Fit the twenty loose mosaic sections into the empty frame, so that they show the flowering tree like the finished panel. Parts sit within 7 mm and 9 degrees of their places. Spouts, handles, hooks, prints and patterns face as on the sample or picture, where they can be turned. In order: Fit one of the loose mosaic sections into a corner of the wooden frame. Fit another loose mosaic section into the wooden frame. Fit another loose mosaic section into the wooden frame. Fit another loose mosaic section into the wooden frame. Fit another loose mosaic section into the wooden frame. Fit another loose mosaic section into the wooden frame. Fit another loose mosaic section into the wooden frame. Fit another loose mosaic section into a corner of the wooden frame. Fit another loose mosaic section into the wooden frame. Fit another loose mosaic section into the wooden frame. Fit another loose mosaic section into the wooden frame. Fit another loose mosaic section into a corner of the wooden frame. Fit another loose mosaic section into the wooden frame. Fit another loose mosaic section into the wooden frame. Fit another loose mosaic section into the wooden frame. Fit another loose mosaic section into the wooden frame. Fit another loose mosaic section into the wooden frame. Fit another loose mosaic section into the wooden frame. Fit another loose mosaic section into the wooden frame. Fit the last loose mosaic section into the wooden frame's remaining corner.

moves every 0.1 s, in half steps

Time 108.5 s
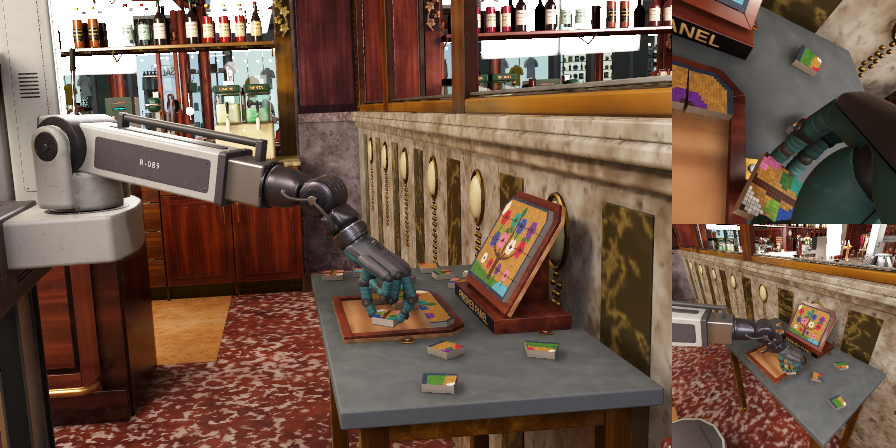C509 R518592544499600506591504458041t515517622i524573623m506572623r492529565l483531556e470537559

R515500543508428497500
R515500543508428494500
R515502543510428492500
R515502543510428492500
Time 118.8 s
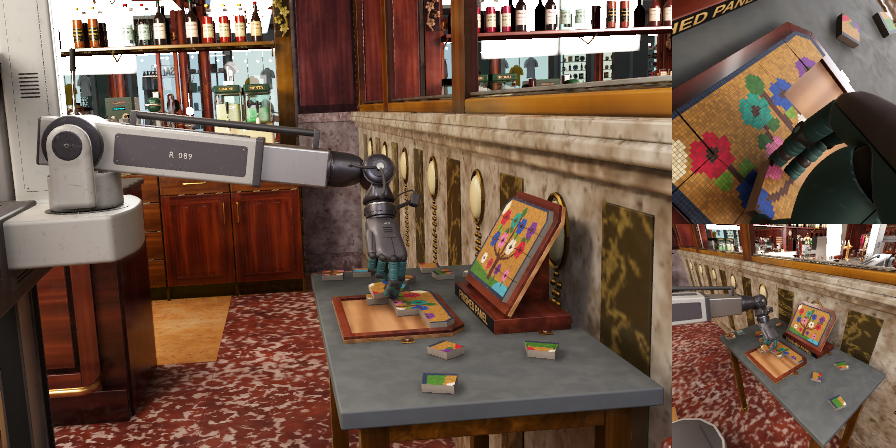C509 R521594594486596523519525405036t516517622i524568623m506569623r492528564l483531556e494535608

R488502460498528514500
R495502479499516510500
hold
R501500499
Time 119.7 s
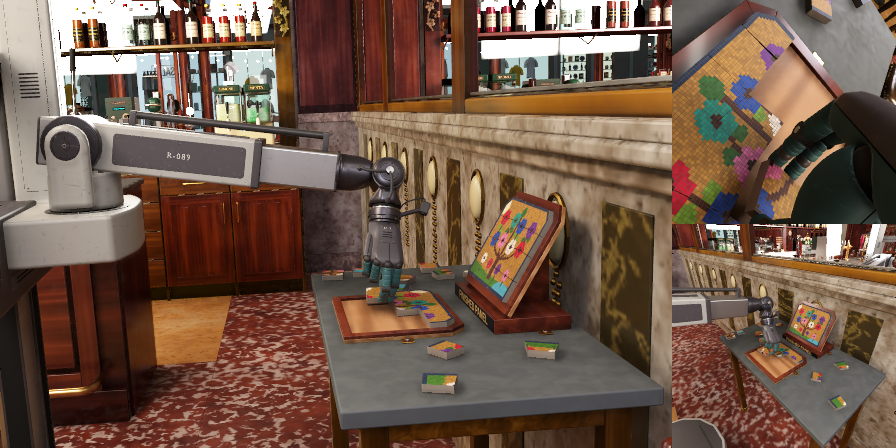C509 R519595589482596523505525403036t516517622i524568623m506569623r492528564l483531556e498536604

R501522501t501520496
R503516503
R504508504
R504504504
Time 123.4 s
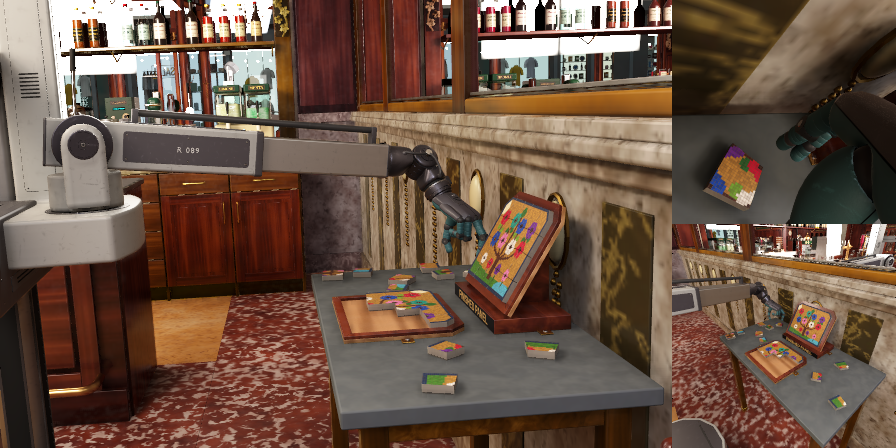C509 R570588654500600500574500433070t515505622i524590623m507590623r491531579l482532570e524536661

R501500496
hold
hold
R517516502500498500500t500503500i500497500m500497500
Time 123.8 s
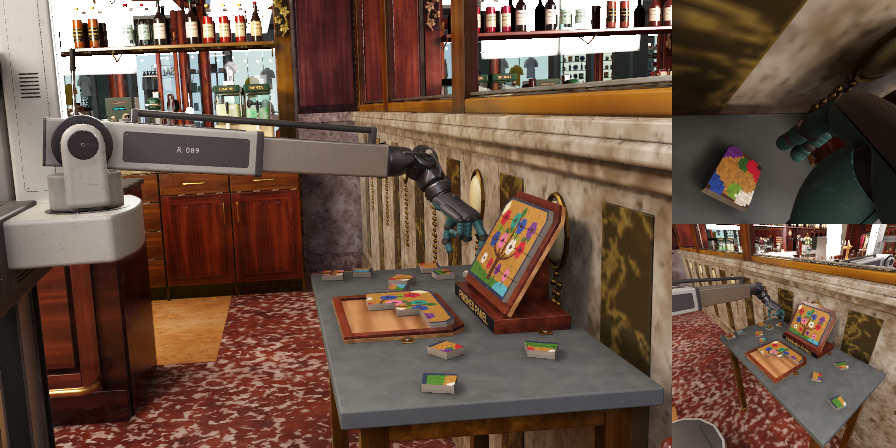C509 R570588653500600500574500433070t515505622i524590623m507590623r491531579l482532570e524536661

R534534504500496500500t500505500i500496500m500495500
R534548504i500495500
R523552502t500503500i500494500m500495500
R511540499t500502500i500494500m500495500
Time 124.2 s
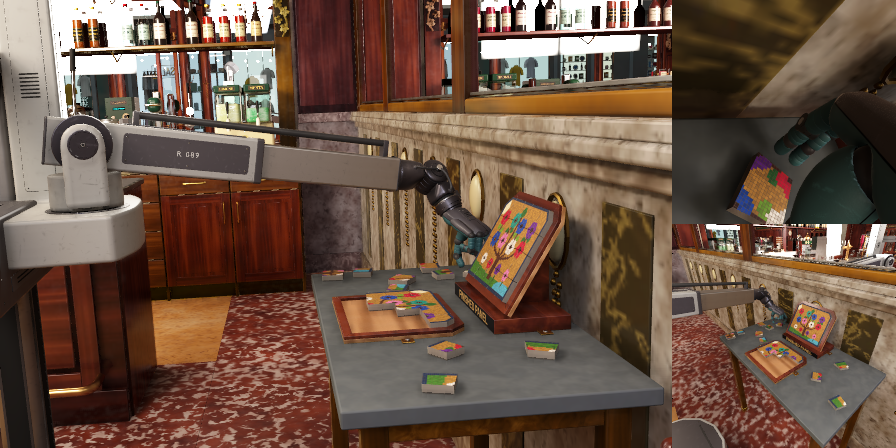C509 R577599655500600500576500434059t515510622i524583623m507584623r491531579l482532570e530544662

R503524500t500502500i500494500m500495500
R500508500t500502500i500494500m500495500
Rt500503500i500494500m500495500
Rt500504500i500495500m500495500
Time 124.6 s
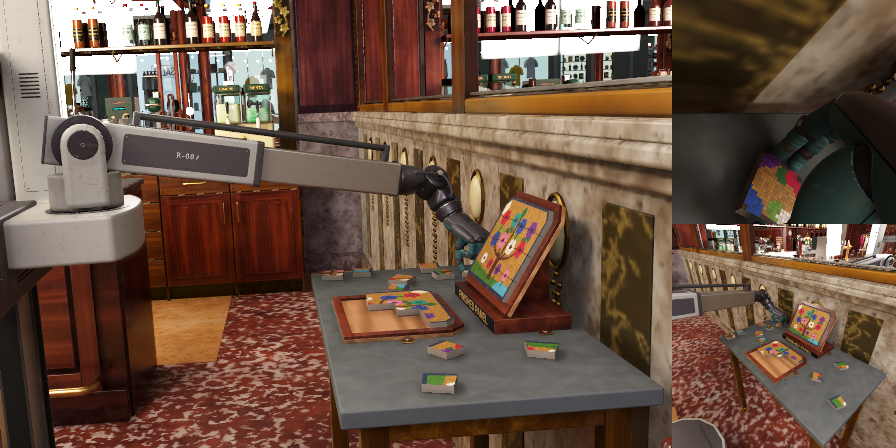C509 R577601655500600500576500434049t515513622i524576623m507578623r491531579l482532570e530547662

Rt500504500i500495500m500495500
Rt500502500i499500500m500495500
Rt500499500m500495500
Rt500504499i499498500m500498499
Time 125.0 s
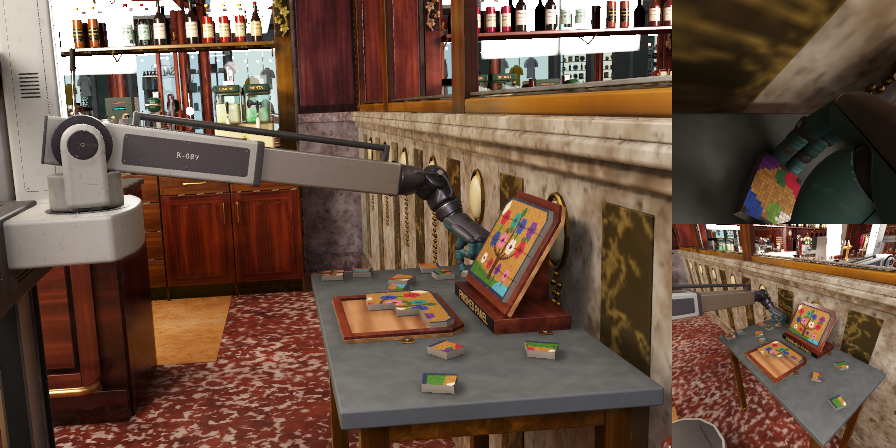C509 R577601655500600500576500434047t515513622i523576623m507574623r491531579l482532570e530547662

Rt500512498i500494499m500496498r501499497l501500498
Rt501519496i500491499m499493497r501499496l502499496
Rt501520496i499490499m499491498
Ri499490499m499490498r500499496l502499496
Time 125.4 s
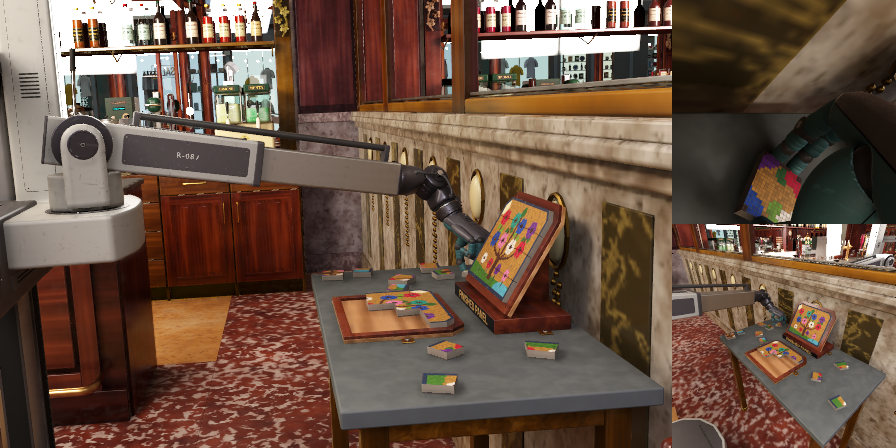C509 R577601655500600500576500434043t515516622i523574623m506574623r492530575l483531567e530547662

Rr500499496l501499496
R500496497r500499496l501499496
R500480497r500499496l501499496
R491462495r500499496l501500496
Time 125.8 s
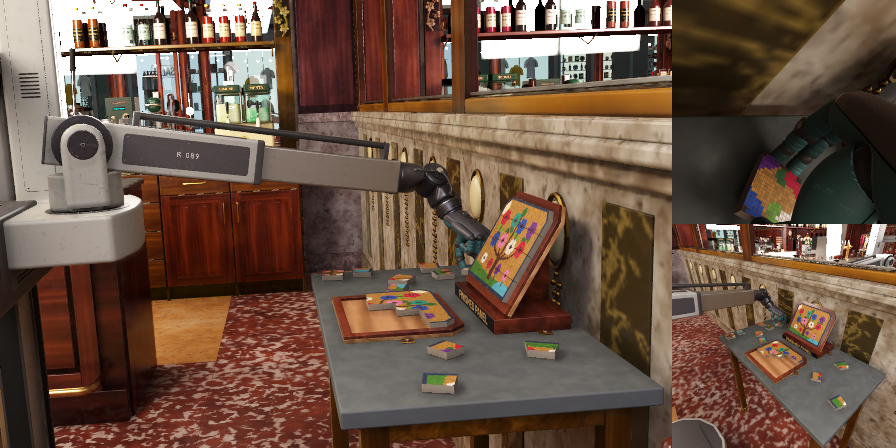C509 R577598654500600500575500434043t515515622i523574623m506573623r492529571l484530561e530545662

R460458485503508500500r500499496
R425466473504516501500r500499496
R400478458507522501500m500491497r500499496l500500498
R390490443507526501500
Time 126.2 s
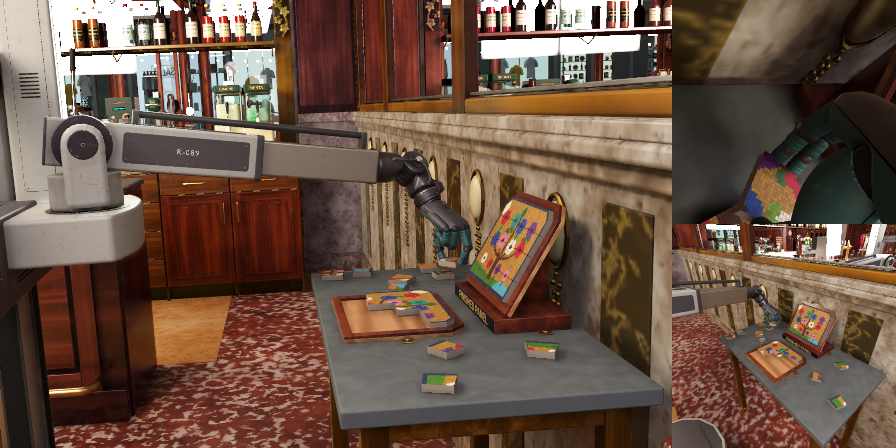C509 R560592648500600504567503426043t515515622i523574623m506573623r492528567l484530558e518539658

R393498425506530503500
R402500411507532504500r500500497l500501499
R416502399509532505500
R428500389507532504500
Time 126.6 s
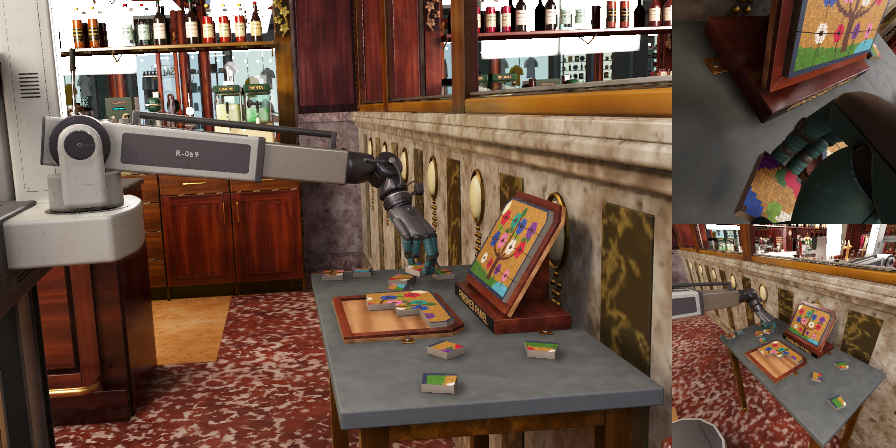C509 R540592629500600510548508413043t515515622i523574623m506573623r492528565l484531556e501537643

R444500380507532504500
R457500375506532505500
R469502370507530507500
R479502368506528505500
